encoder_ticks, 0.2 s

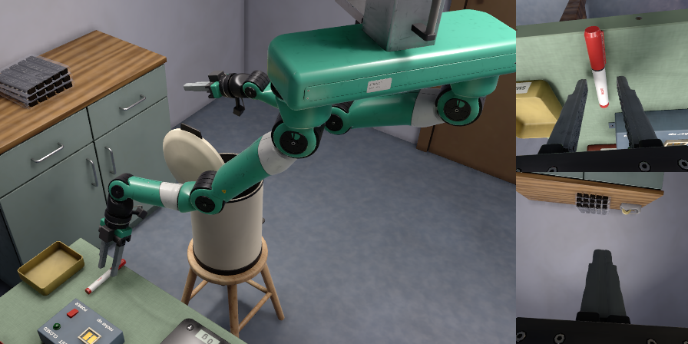R joints -46 60 44 -10 -33 11, 532 321 1099, 72 61 -32, -65 76 1, 0. L joints 57 35 53 159 80 -109, 192 643 787, -20 32 -92, -82 -58 -3, 36. Torso joints 282. Base. Camera -887 601 1945, 73 -26 -63, -32 -95 2
1523,2728,2550,1934,1672,2171,0,2692,2451,2655,3862,2954,810,36,282,0,0,2048

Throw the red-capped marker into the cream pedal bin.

1523,2728,2550,1934,1671,2171,0,2693,2456,2638,3862,2942,816,36,282,0,0,2048
